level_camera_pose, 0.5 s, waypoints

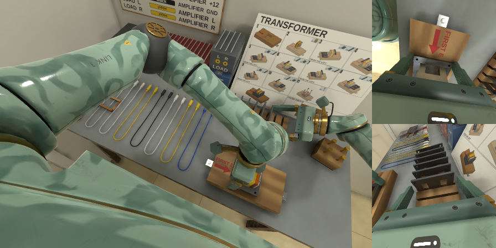R 309 527 325, -82 43 38, 42 0 91, 109. L 156 527 147, 0 100 0, 42 0 91, 95. Base. Head 25 60. Camera 575, 0 86 51, 100 0 0
R577632331418543538542500591109 L539632287500600500542500591095 B500500500 E500500

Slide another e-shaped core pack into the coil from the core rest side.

R577631331418543538542500591085 L539632287500600500542500591085 E501500
